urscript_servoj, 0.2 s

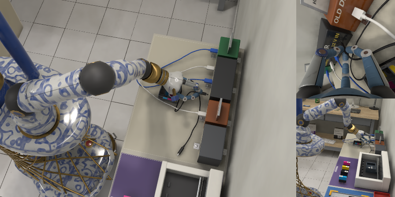R joints -14 52 38 115 -138 57 -35, 556 351 47, 82 23 -53, -54 -2 -84, 4, tips 0 -13 145, 8 4 145, -7 4 145. Torso joints 506. Base. Camera 679 -269 1303, -21 37 -90, 91 41 -4
servoj([-0.2469, 0.8991, 0.6643, 2.0015, -2.4092, 0.9938, -0.6033])
rq_move(247)
set_thumb([0.000, -0.013, 0.145])
set_index([0.008, 0.004, 0.145])
set_middle([-0.007, 0.004, 0.145])
set_torso([0.506])
set_base([0.000, 0.000, 0.0000])

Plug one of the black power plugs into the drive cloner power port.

servoj([-0.2619, 0.9127, 0.6537, 2.0003, -2.4281, 1.0362, -0.5867])
rq_move(255)
set_thumb([0.000, 0.000, 0.138])
set_index([-0.008, -0.005, 0.134])
set_middle([0.009, -0.005, 0.133])
